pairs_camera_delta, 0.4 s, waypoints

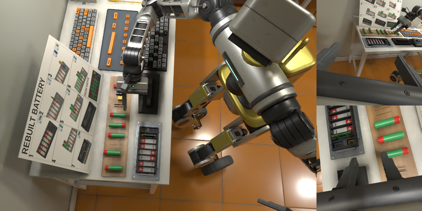R -99 7 1053, -5 83 55, -100 -5 -2, 46. L 272 328 766, -88 -29 38, 41 -85 31, 110. Base. Camera 1059, 4 -37 -93

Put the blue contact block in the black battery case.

R: position x=-58 y=-78 z=+38 rotation rx=+0.0 ry=-0.4 rz=-1.0 | L: position x=+0 y=+0 z=+0 | base forward=+0 left=+0 turn_left=+0.0
